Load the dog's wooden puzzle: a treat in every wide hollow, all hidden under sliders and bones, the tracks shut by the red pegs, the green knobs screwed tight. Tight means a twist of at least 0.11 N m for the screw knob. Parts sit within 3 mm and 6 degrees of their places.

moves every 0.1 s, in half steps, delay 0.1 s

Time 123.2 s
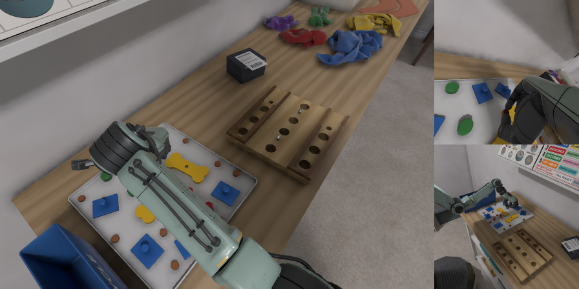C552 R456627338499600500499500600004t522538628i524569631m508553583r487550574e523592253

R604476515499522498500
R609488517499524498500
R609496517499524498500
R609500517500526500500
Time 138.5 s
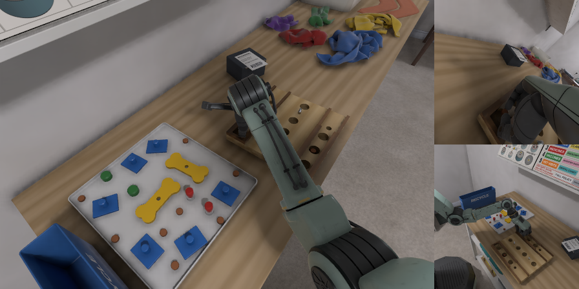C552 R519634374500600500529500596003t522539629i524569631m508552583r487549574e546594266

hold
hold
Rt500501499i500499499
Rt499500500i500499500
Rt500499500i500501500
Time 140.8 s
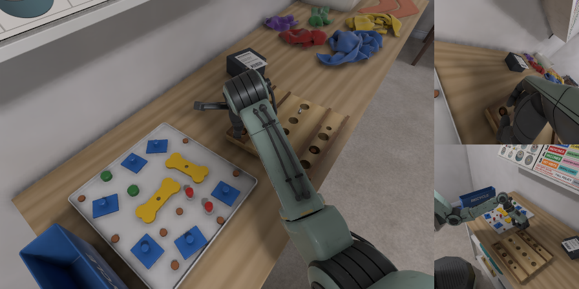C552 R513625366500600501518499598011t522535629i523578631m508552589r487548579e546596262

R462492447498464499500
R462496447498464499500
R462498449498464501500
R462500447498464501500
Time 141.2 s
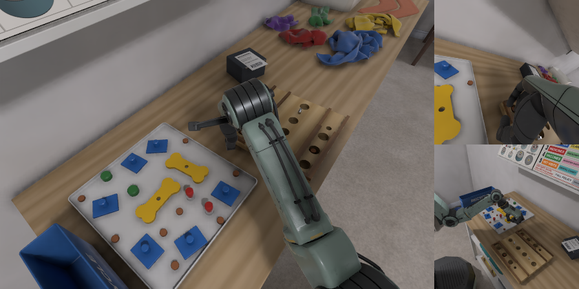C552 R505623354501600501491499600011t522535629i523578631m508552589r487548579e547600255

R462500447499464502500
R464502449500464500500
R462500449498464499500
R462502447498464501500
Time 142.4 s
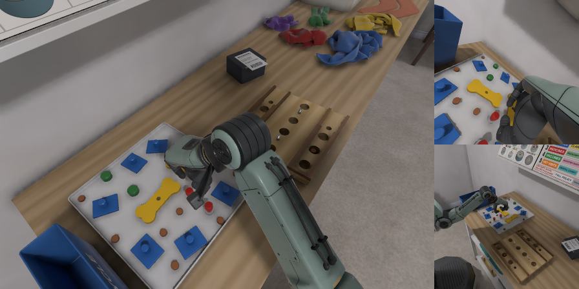C552 R480623320500600501421500561011t522535629i523578631m508552589r487548579e550605242

R462502449498466501500
R462504447498464501500
R464508447498464501500
R464514449500468500500
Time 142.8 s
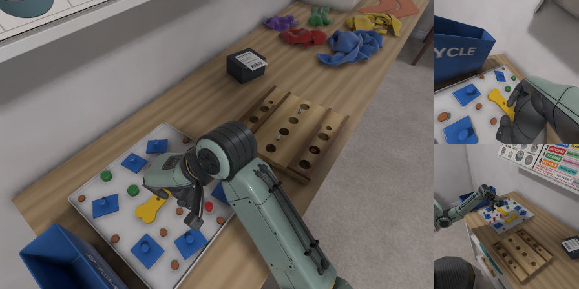C552 R471624308500600500407500538011t522535629i523578631m508552589r487548579e548605241

R463520451500476500500
R471522459498486501500
R484518475498494501500
R492514490
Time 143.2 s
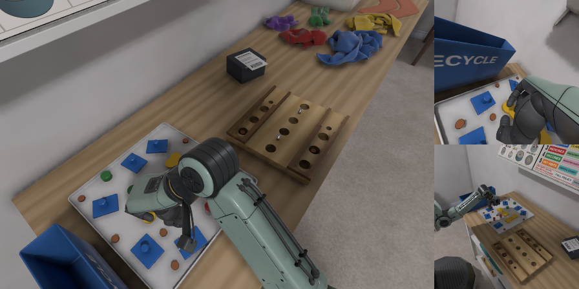C552 R464628299500600500403500523011t522535629i523578631m508552589r487548579e547605238

hold
R500502500
hold
hold
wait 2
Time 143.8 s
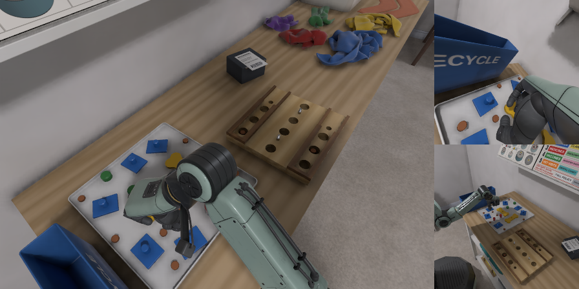C552 R464629298500600500403500522011t522535629i523578631m508552589r487548579e548605237

hold
R501516498
R501534498
R502548501
R502550501
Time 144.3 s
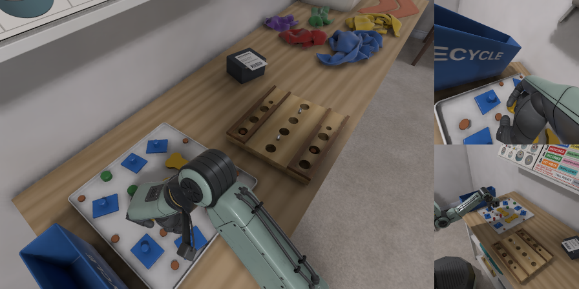C552 R464634298500600500403500522011t522535629i523578631m508552589r487548579e549606236

R500540500
R500524500
R500510500
hold
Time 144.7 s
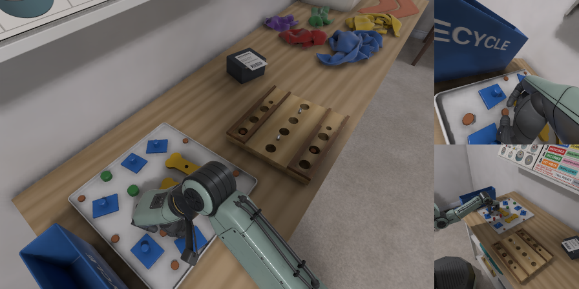C552 R464642298500600500403500522011t522535629i523578631m508552589r487548579e550606235

R500500500
hold
Rt500501500i500498500
Rt500504500i501495500
hold
Rt500504500i501495500
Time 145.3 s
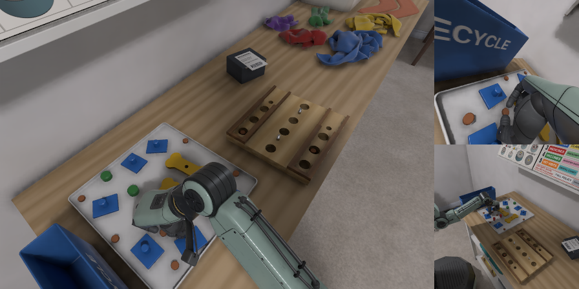C552 R464642298500600500403500522008t523536629i524575631m508552589r487548579e551606234

Ri501495500
Ri500495500
Rt500499500i500498500
R500500500500498500500t500499499i500499499m500500499r500500499
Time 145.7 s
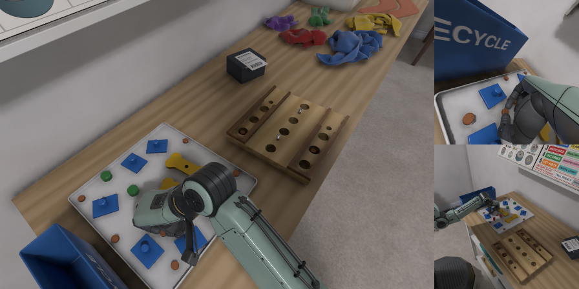C552 R464642298500600500403500523003t522539629i524570631m508552589r487548579e550606234

Rt500500499m500500497r500501497
Rt500503499i500497499m500500496r500500497
Rm500500496r500500497
Rm500500497r500500497
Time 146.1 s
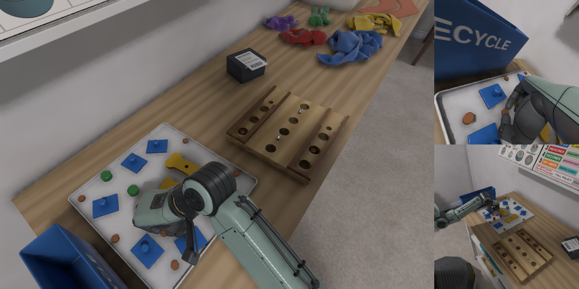C552 R464642298500600500402500522003t522538628i524569630m508552586r487549576e550606235

Rr500501498
Rt500502499m500500498
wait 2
R500500500
R500498500
R500496500
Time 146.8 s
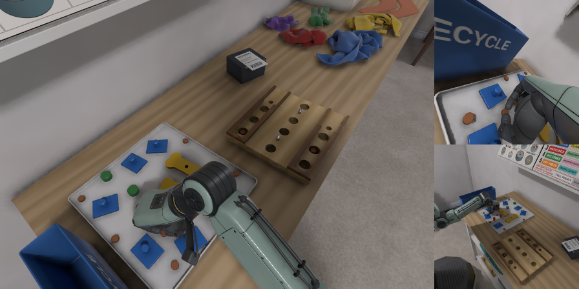C552 R464642298500600500402500522003t522539628i524569631m508552583r487549574e550606235

R500490500
R500478500
R501464502
R509442513
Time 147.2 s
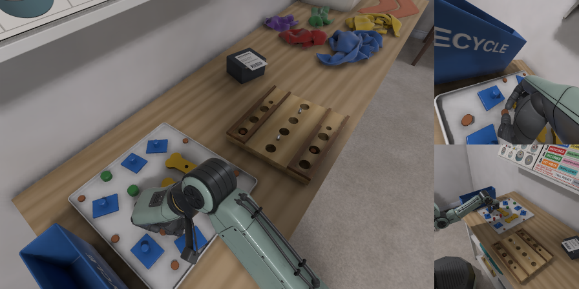C552 R464638298500600500402500522003t522539628i524569631m508552583r487549574e550606235

R518426525500504500500
R529434541500514500500
R538456553498524499500
R541474556498530499500
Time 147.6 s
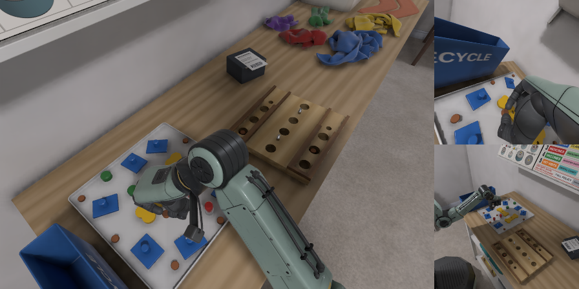C552 R469625304500600500404500529003t522539628i524569631m508552583r487549574e548605239

R538484551501534498500
R537492549501536498500
R537496549500536500500
R536498551502536501500
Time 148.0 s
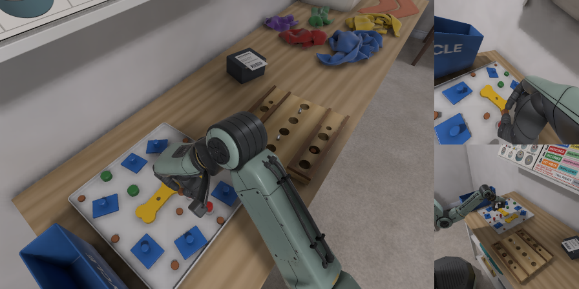C552 R477621316500600499415500552003t522539628i524569631m508552583r487549574e549604242

R536500551502536499500
R536500551501536498500
R536500551501536498500
R537500549502534499500
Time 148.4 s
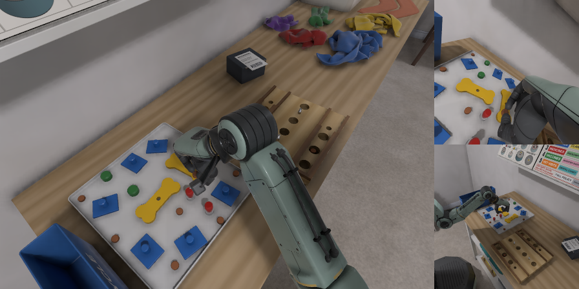C552 R486621327500600499433500574003t522539628i524569631m508552583r487549574e550604244

R537500549502534499500
R536500551500536500500
R536500551500536500500
R536500551502534499500
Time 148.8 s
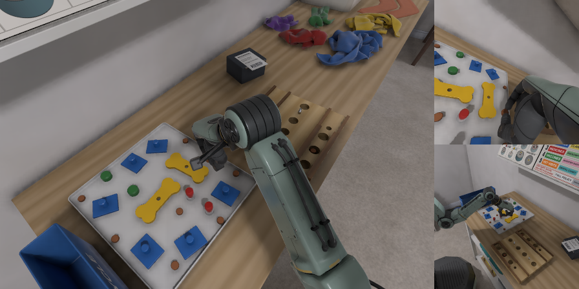C552 R494621338499600499455500589003t522539628i524569631m508552583r487549574e550603247

R534498550502534499500
R535498549501536498500
R537500549501536498500
R536500551502536499500
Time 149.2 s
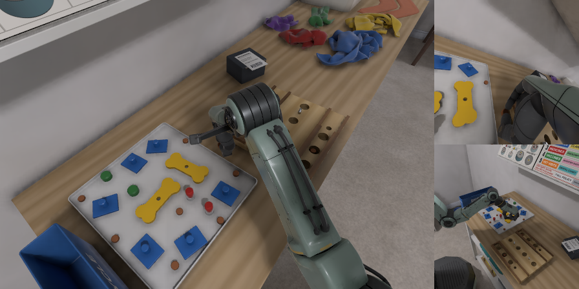C552 R502621349500600499480501598003t522539628i524569631m508552583r487549574e548601252

R536500551502536501500
R536498551502534501500
R537500549501534498500
R537500549501536498500
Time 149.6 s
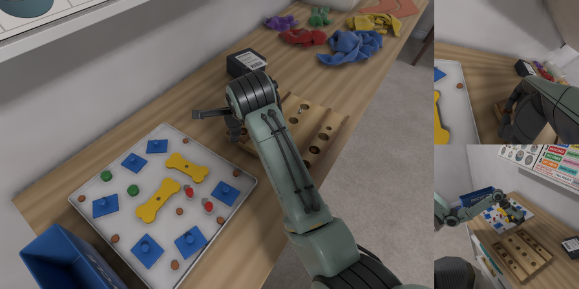C552 R510621361499600500507500600003t522539628i524569631m508552583r487549574e547598258

R537500549501536498500
R536502551501536498500
R536504551502534501500
R536506551502534501500
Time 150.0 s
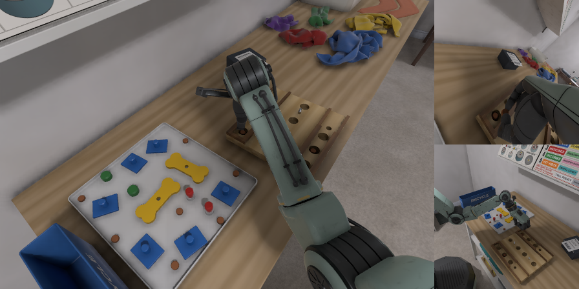C552 R518622372500600499534501594003t522539628i524569631m508552583r487549574e545593267

R536510551501534498500
R536516551501528498500
R535522547502518499500
R525522531502510501500
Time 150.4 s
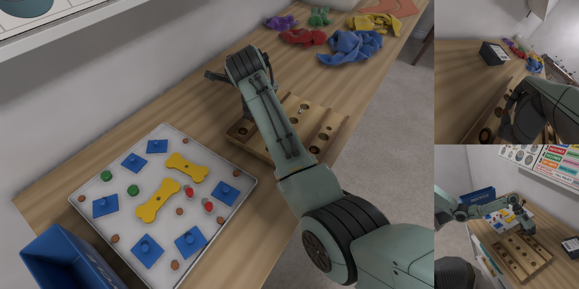C552 R527625383500600499554501584003t522539628i524569631m508552583r487549574e544587276

R512518516
R503508505
hold
hold
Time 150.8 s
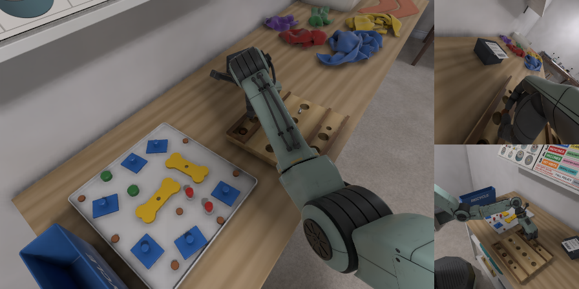C552 R529628386500600500557500582003t522539628i524569631m508552583r487549574e544585279

hold
hold
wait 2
R500514500
R499530502
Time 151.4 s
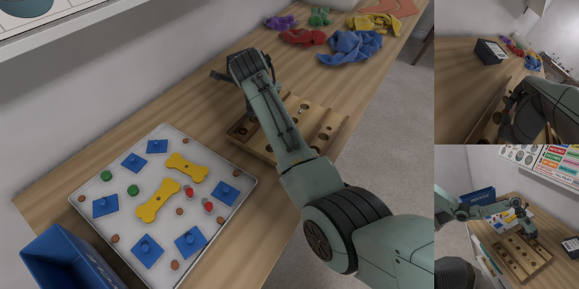C552 R529628386500600500557500582003t522539628i524569631m508552583r487549574e544585279

R499536502501500498500
R500534500
R501526498
R501518498
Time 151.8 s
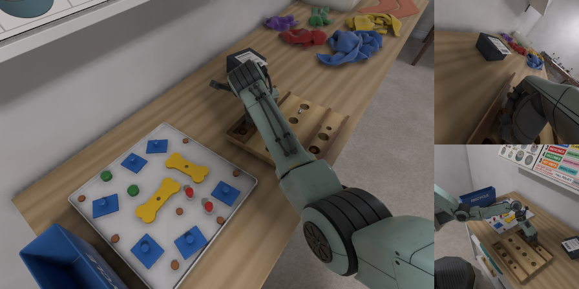C552 R529636387501600500557500582003t522539628i524569631m508552583r487549574e544585278

R500508500
hold
hold
Rt500501500
Ri500499500
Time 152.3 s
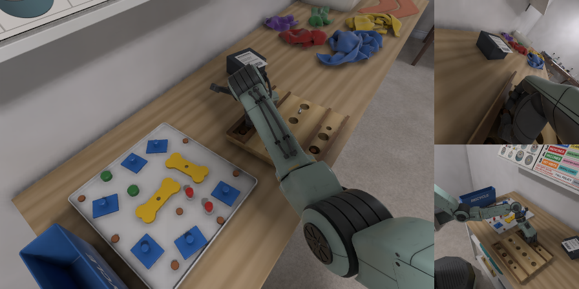C552 R529637387500600500557499582003t522539628i524569631m508552583r487549574e544586278

Rt500499500i500501500
hold
Rt500498500i500502500
Rt500496500i499506500m500500503r500500502
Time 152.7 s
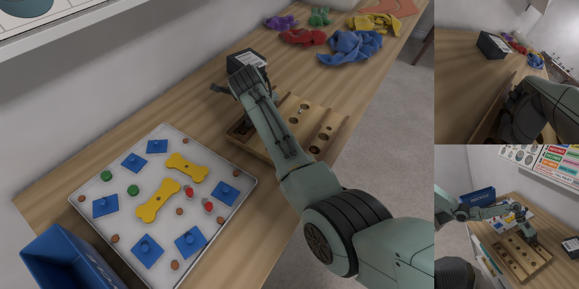C552 R529637387500600500557499582004t522538628i524570631m508552583r487549574e544586278

Rt500495501i499508500m500500505r500499504
Rt500497500m499500505r500499504
Rt500499500m499500504r500499503
Rt500501500r500500502
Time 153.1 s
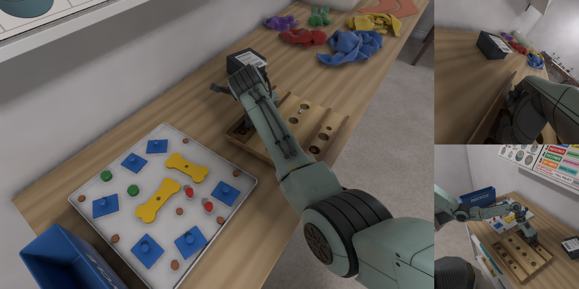C552 R529637387500600500557499582012t522534629i523578631m508552588r487548578e545586278

hold
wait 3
R500496500
R499484498
R498468493500498500500
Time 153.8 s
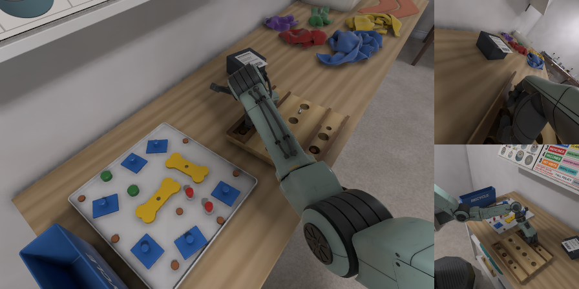C552 R529637387500600500557499582011t522534629i523578631m508552589r487549579e544586278

R493454480498492499500
R488450466498486499500
R486462461500476500500
R485476463500468500500
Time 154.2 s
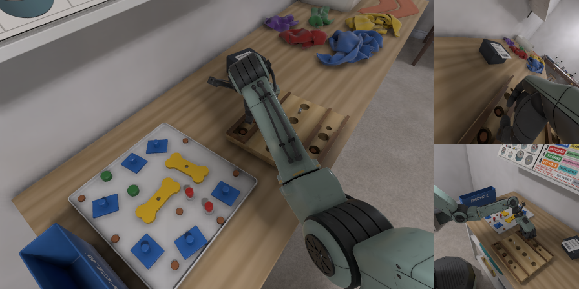C552 R527627381500600500550499587011t522535629i523578631m508552589r487549579e545588275

R487486463498464499500
R489490464498462499500
R487494463499462502500
R487494463499464502500
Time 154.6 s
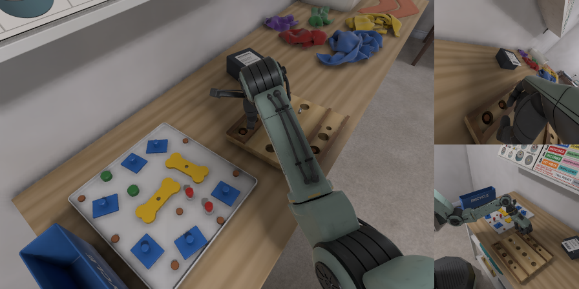C552 R524624373501600500524499597011t522535629i523578631m508552589r487549579e548594267

R486496461498464499500
R486498461498464499500
R486500461498464501500
R487500463499462502500
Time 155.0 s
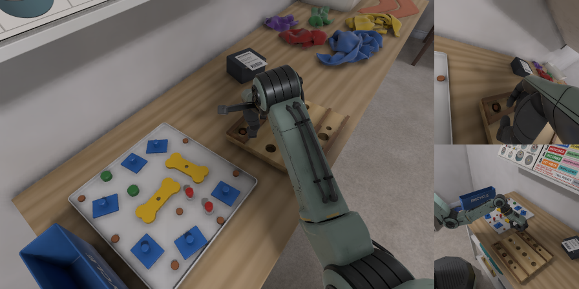C552 R521623365501600500496500600011t522535629i523578631m508552589r487549579e552598260

R487500463499462502500
R487502461498464501500
R486502461498464499500
R486504461500464500500
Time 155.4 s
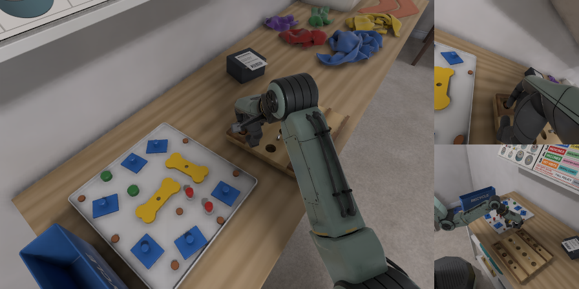C552 R518623356501600500468500595011t522535629i523578631m508552589r487549579e555601255

R487504463499464502500
R487504463498464501500
R487506463498464499500
R485508463498464499500
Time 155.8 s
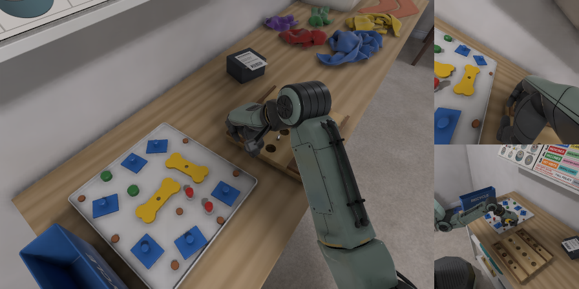C552 R514624348501600501443500582011t522535629i523578631m508552589r487549579e557603251

R486514461498466501500
R486518461498470501500
R489520470499480502500
R494518482500492500500
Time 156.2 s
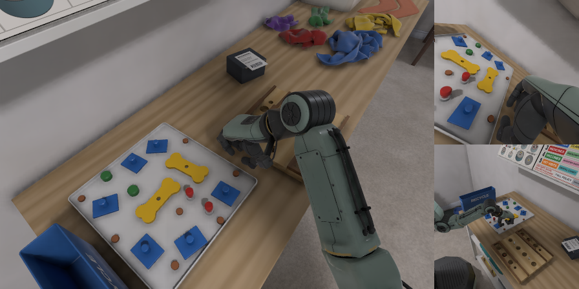C552 R511627340500600500425500566011t522535629i523578631m508552589r487549579e558604248

R498512491
hold
hold
hold
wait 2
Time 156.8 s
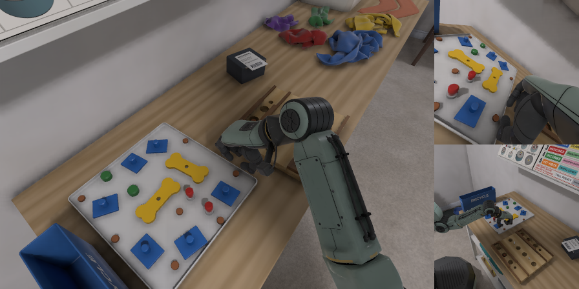C552 R511629338501600500424500565011t522535629i523578631m508552589r487549579e559605246

hold
R499518502499500502500
R499536502
R500548500
R500550500
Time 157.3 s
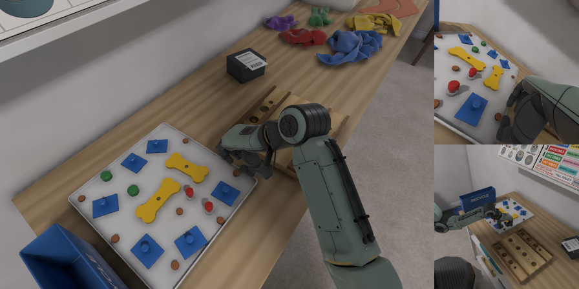C552 R511634338500600500424500565011t522535629i523578631m508552589r487549579e559605245

R500540500
R500524500
R501510498
hold
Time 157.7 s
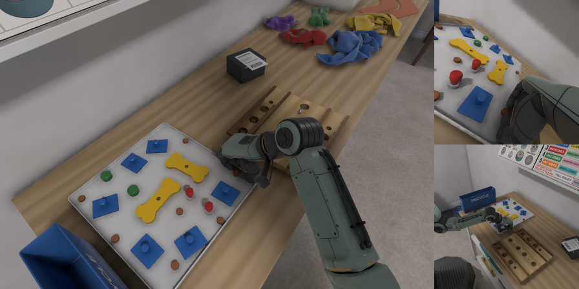C552 R511642338500600500424500565011t522535629i523578631m508552589r487549579e560606243

R498500499
hold
Rt500502500i500498500
Rt500505500i500495500
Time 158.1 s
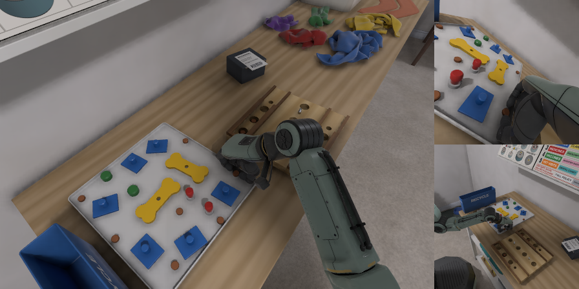C552 R510642338500600500424500565011t522535629i523578631m508552589r487549579e560606242

hold
Ri501495500
Ri501495500
Ri501495500
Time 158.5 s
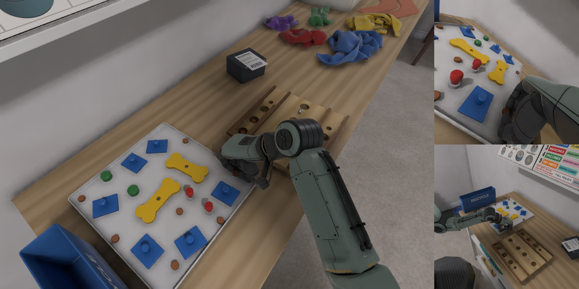C552 R510642338500600500424500565004t522539629i524573631m508552589r487549579e560606242

Rt500497499i500499499
Rt501499498i500499498m500500498r500500498
Rm500500497r500500497
Rt500503499i500497499m500500496r500500496
